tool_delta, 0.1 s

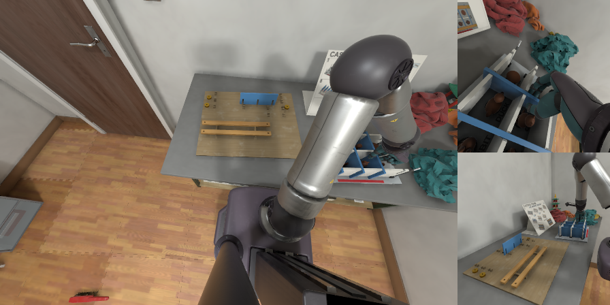R 622 585 271, 1 100 4, 100 -1 -1, 18, tips 15 30 124, 24 63 125, 6 63 125, -10 40 64, -22 39 58. Base. Camera 671, 0 90 44, 100 0 0

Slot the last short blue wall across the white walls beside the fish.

R500500491500500500499t500501500i500500500m500500501r500500501l500500501 B500500500
